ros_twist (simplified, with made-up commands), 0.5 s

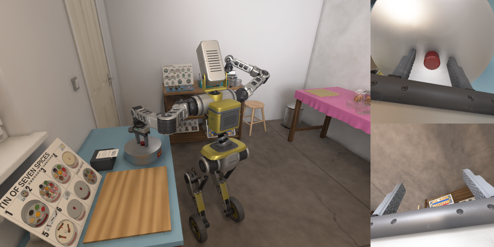R 330 -339 1077, 0 0 -100, 53 85 0, 110. L 105 476 891, 0 0 -100, 89 46 0, 60. Base. Camera -931 694 1508, 81 -40 -43, -46 -89 -4

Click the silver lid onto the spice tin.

right_twist: {linear: {x: 0.000, y: 0.000, z: 0.000}, angular: {x: 0.00, y: 0.00, z: 0.00}}
right_gripper: {position: 0.110}
left_twist: {linear: {x: 0.064, y: -0.068, z: 0.085}, angular: {x: 0.00, y: 0.00, z: 0.00}}
left_gripper: {position: 0.060}
cmd_vel: {linear: {x: 0.000, y: 0.000}, angular: {z: 0.000}}
